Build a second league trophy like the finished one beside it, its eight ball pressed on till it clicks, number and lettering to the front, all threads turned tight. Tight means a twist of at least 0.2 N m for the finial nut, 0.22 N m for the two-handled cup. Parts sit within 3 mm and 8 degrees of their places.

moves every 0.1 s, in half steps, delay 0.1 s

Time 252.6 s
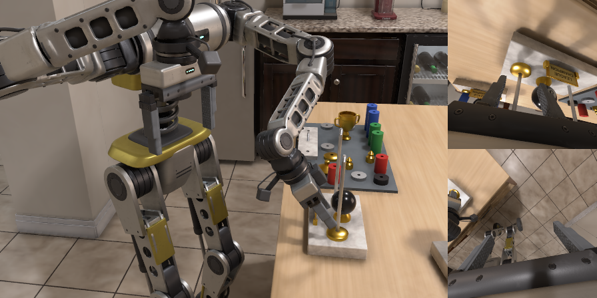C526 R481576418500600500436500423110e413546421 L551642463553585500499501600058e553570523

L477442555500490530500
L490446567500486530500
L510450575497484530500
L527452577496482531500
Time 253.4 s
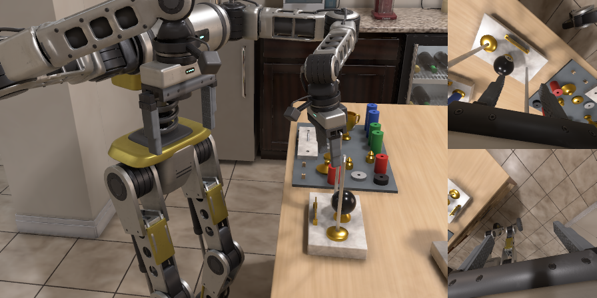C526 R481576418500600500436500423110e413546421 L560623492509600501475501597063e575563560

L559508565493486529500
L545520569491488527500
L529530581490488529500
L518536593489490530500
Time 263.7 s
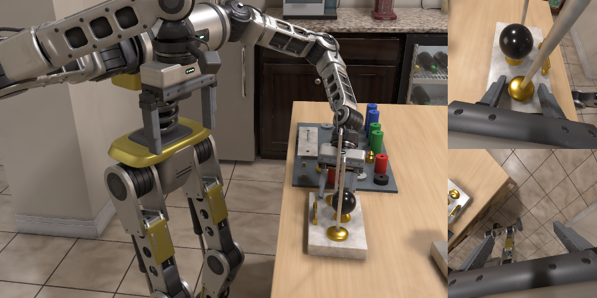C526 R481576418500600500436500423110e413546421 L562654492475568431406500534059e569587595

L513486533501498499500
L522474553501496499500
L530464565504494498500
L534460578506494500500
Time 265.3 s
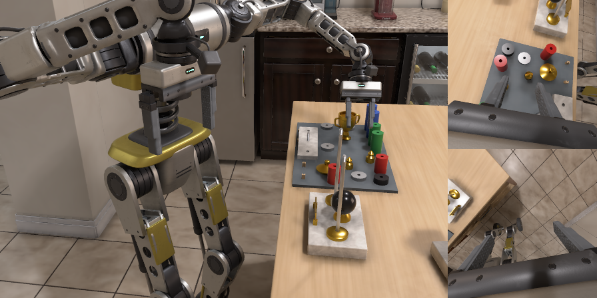C526 R481576418500600500436500423110e413546421 L595634562492581442401500514050e549558635

L542488596508492500500e481492515
L544490597508492500500e486492509
L544492597510492498500e490496507
L544496597510492498500
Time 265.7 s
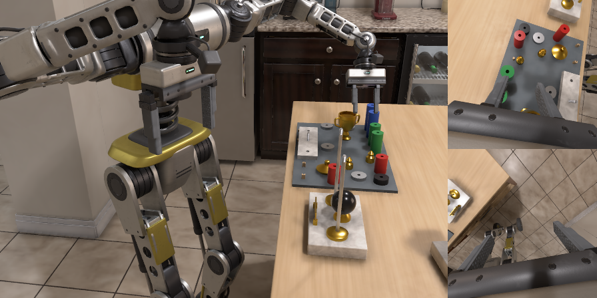C526 R481576418500600500436500423110e413546421 L605632583496584446400500508050e546556637

L544498597508492500500
L542508599510492501500
L542514593510492501500
L538516583508494500500
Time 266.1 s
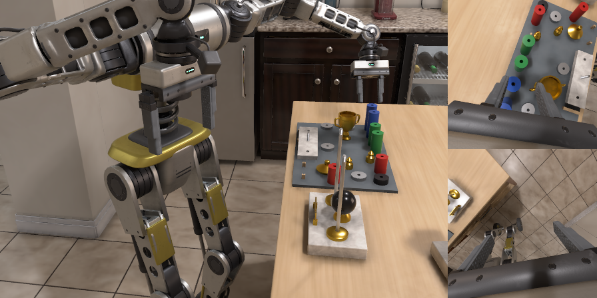C526 R481576418500600500436500423110e413546421 L614633604499588452400500502050e548558636

L528516567507496498500
L516510539
L506504514503498500500
hold
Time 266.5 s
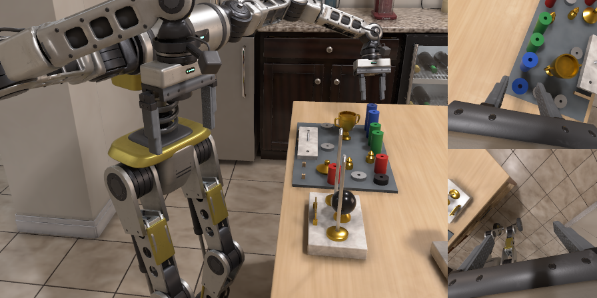C526 R481576418500600500436500423110e413546421 L618635613500589455400500501050e551560634

hold
L500522500
L501544499
L501554499
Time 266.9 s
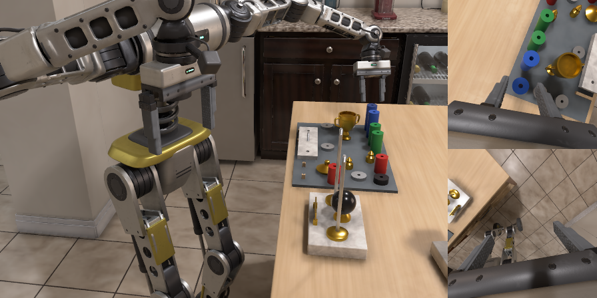C526 R481576418500600500436500423110e413546421 L618639613500589455400500500050e552562632

L501550501
L501532501
L500514500
hold
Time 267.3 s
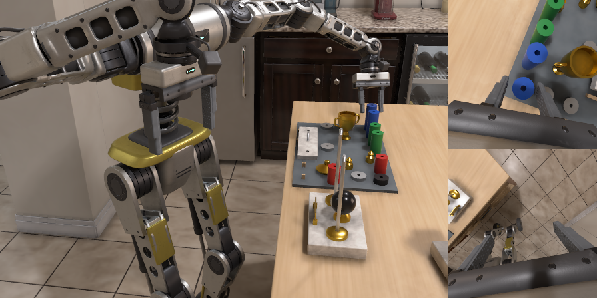C526 R481576418500600500436500423110e413546421 L619647613500589455400500500050e555565630

hold
L500500497500500500491
hold
hold
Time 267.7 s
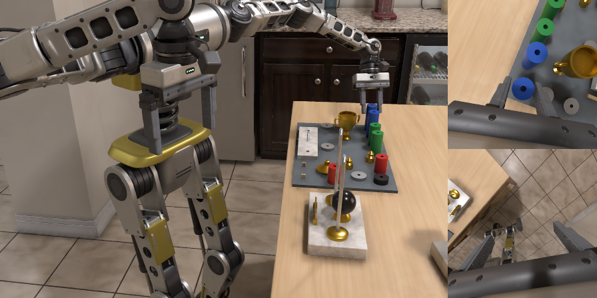C526 R481576418500600500436500423110e413546421 L618647613500589455400500500041e555565630

L501498501500500500482
hold
L500500500
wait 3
L500474500
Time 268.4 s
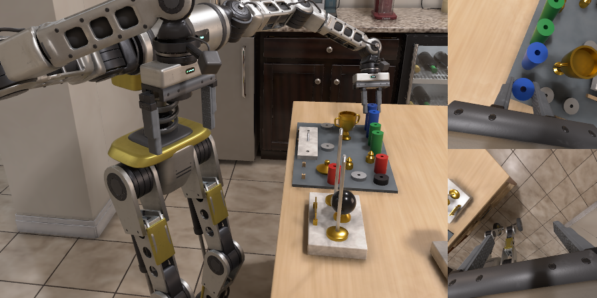C526 R481576418500600500436500423110e413546421 L619647613500589455400500500032e555565630

L497448500
L483430498506500500500
L468424490511500500500
L455418478514500499500
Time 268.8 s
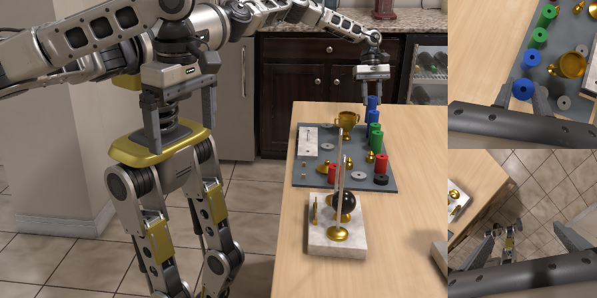C526 R481576418500600500436500423110e413546421 L616636613500591458400501500032e547557636

L450420465513500501500
L451430447509500502500e457472523
L456442427504500501500
L462454411
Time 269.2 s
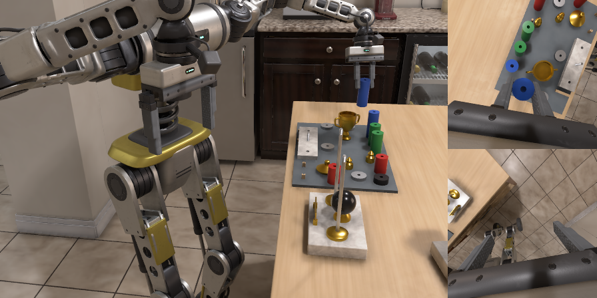C526 R481576418500600500436500423110e413546421 L606620604501594466400501500032e538550642

L466464404499500501500
L472472401
L473476399496500502500
L474478398
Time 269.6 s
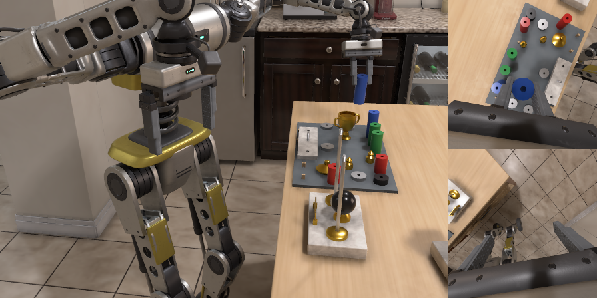C526 R481576418500600500436500423110e413546421 L599612583500594465400500500032e539550641

L474478395494500500500
L476478396
L476478396496500499500
L476480396496500499500
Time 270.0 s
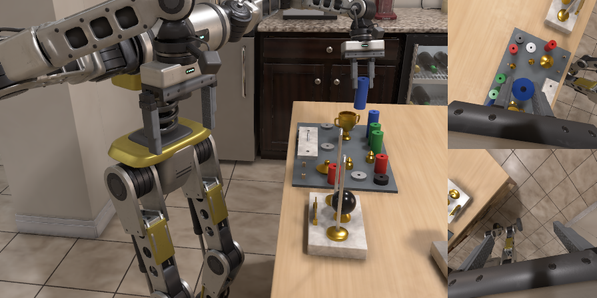C526 R481576418500600500436500423110e413546421 L593607561500593463400500500032e548555636

L476480396494500500500
L476480399
L474480398497500500500
L476478396496500499500e558534425
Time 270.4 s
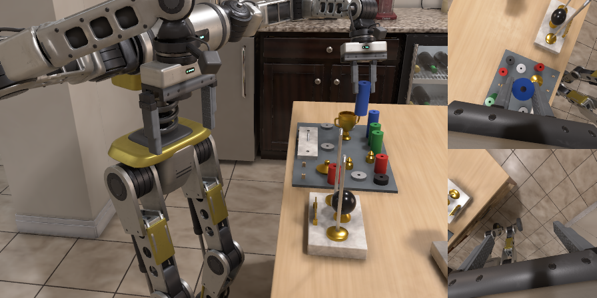C526 R481576418500600500436500423110e413546421 L588603539500592460400501500032e560564624

L476478396494500500500e552528423
L474478398e549522417
L474482398496500502500
L474480398
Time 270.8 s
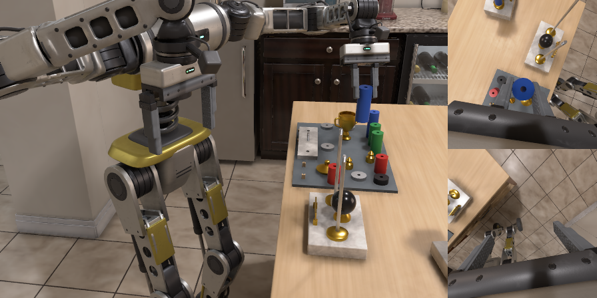C526 R481576418500600500436500423110e413546421 L582598517500591458400500500032e571570606

L472480398496500499500
L467478399496500499500
L466480401
L460480404497500500500
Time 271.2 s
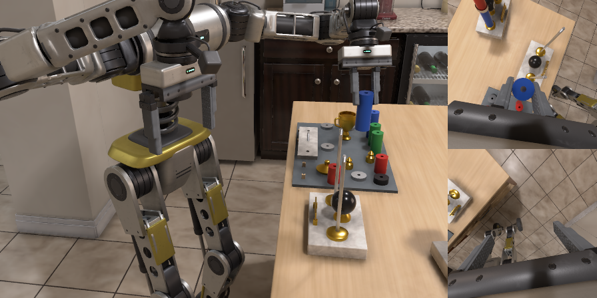C526 R481576418500600500436500423110e413546421 L576594495500590456400500500032e576571584

L452480407
L447480410
L444480413
L447482424
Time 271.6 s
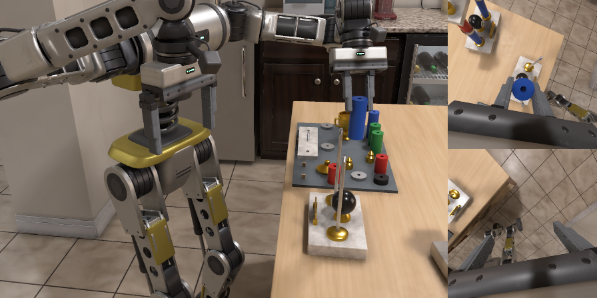C526 R481576418500600500436500423110e413546421 L565590475500589455400500500032e575568563

L455484440
L473492467
L491496489
L500500500
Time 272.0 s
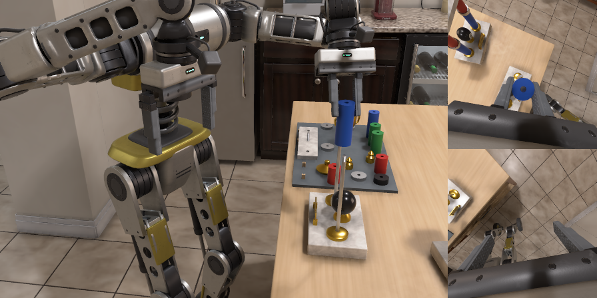C526 R481576418500600500436500423110e413546421 L557587465501589455400501500032e573567554

hold
hold
L500502489
L502504477
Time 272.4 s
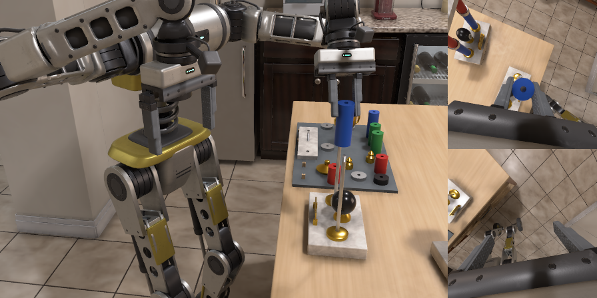C526 R481576418500600500436500423110e413546421 L557588464500589455400500500032e573567553

L502504474
L501506479
L501508487
L501510493
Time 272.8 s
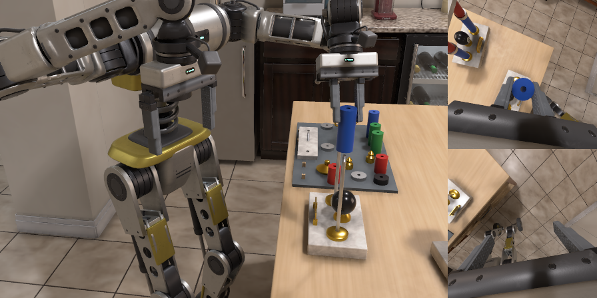C526 R481576418500600500436500423110e413546421 L557589459500589455400500500032e572567550

L500512497500502500500
L499512499
L499512499
L500510500
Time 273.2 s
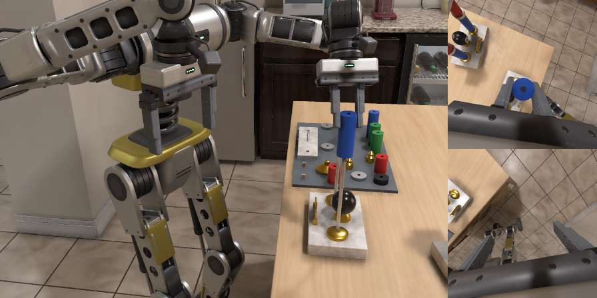C526 R481576418500600500436500423110e413546421 L557592459500589455400500501032e571568550

L500506500
hold
hold
L500530500
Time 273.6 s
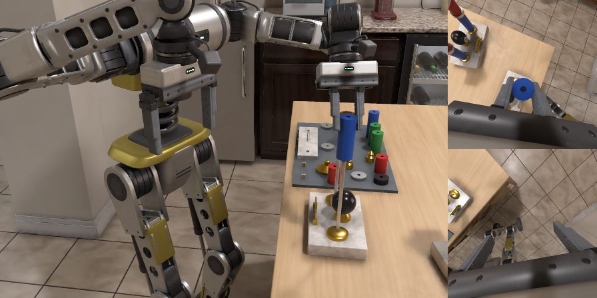C526 R481576418500600500436500423110e413546421 L557592459500589455400500501032e571568550

L500562500
L501584501
L501588501
L500592500
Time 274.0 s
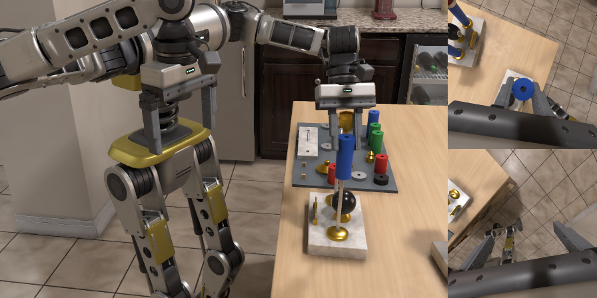C526 R481576418500600500436500423110e413546421 L557608459500589455400500501032e571576552

L500592500
L500592500
L500588500
L500582500
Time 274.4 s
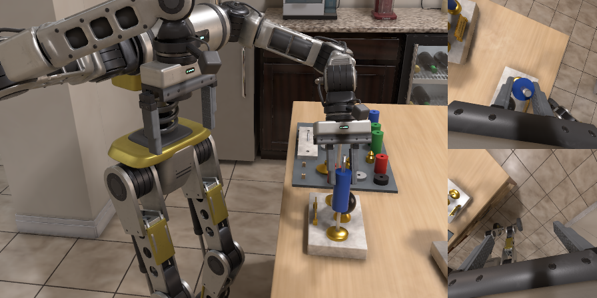C526 R481576418500600500436500423110e413546421 L557628459500589455400500501032e569586554

L500570500
L500542500
L500516500500500500512
hold
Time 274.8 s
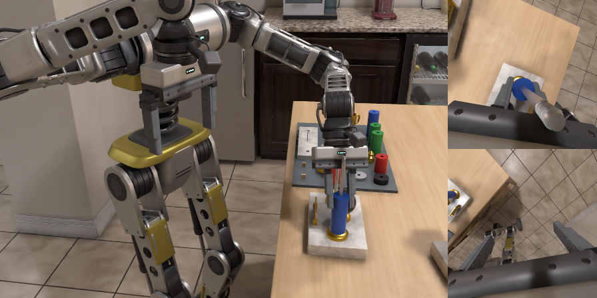C526 R481576418500600500436500423110e413546421 L557638459500589455400500501044e567590555

hold
hold
L499486507
L501472514
L501462520
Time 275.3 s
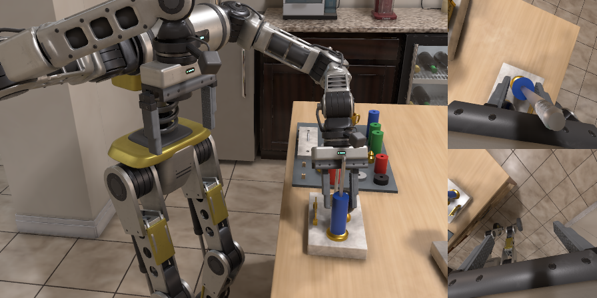C526 R481576418500600500436500423110e413546421 L557636460500589455400500501044e568589556

L501458523501498501500
L507446534510500501500
L515436549517502499500
L519438569517500499500
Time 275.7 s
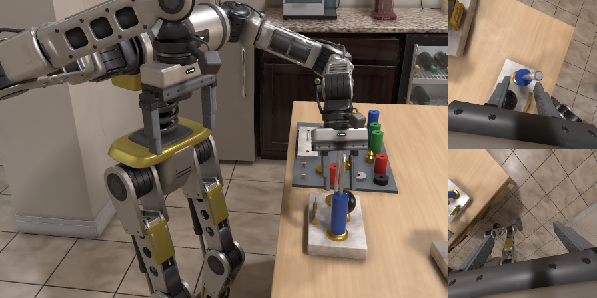C526 R481576418500600500436500423110e413546421 L558626466500591459400500501044e571583560

L521450587516500501506
L518470598511500502500
L513488604507498501500
L507502607503496500500
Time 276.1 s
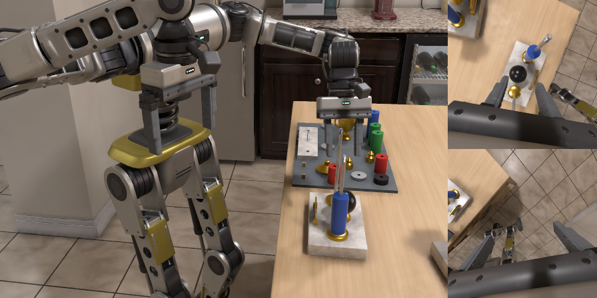C526 R481576418500600500436500423110e413546421 L562617485500595467400500501050e575578575

L509508606500494500500
L519512604500490500500
L530514601500488500500
L540516599497488500500
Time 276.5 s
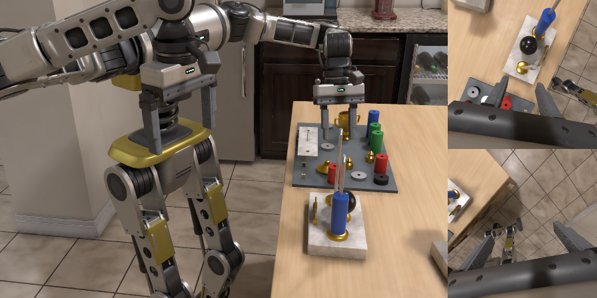C526 R481576418500600500436500423110e413546421 L566618507502595467400501495050e572576599

L545516596497488500500
L549514594497488500500
L551514593496486499500
L551516593496486499500
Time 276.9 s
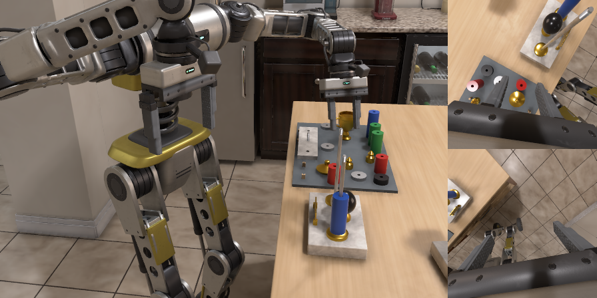C526 R481576418500600500436500423110e413546421 L576621528505594465401500486050e562569621

L552516591496486499500
L554516593496486499500
L554514593496486499500
L552514594497486500500
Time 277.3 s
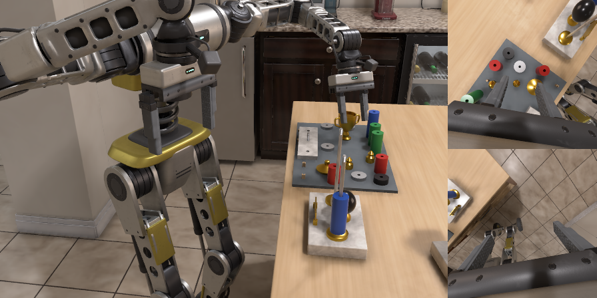C526 R481576418500600500436500423110e413546421 L587625548510592463403500475050e551559633

L552516594499486499500
L552516591497486497500
L552516591496486499500e474486517
L552516594496486499500
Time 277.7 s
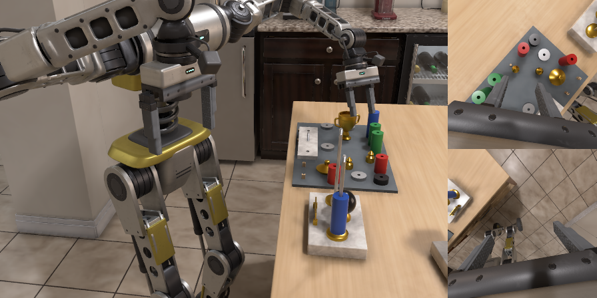C526 R481576418500600500436500423110e413546421 L599628567514591462406500465050e544553638

L552518594497486497500
L551520593497486497500
L551520590497486497500
L546518580497488497500
